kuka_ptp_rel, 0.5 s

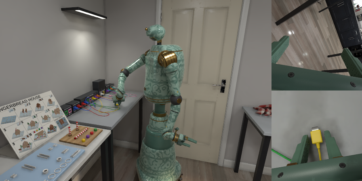R joints 58 16 -104 85 92 -132 29, 377 -182 876, 10 -63 -77, -99 -17 1, 32. L joints -18 -2 9 39 8 -106 73, -166 320 691, -90 31 -32, -2 69 72, 110. Torso joints 461. Base. Camera 481 1393 1437, -17 -95 -26, -98 18 1

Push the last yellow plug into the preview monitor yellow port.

R: PTP_REL {A1 2.20, A2 0.62, A3 -0.13, A4 2.34, A5 4.44, A6 -2.64, A7 2.57}
R: GRIP(0.0)
L: PTP_REL {A1 0.02, A2 0.02, A3 -0.03, A4 -0.08, A5 -0.01, A6 0.09, A7 -0.01}
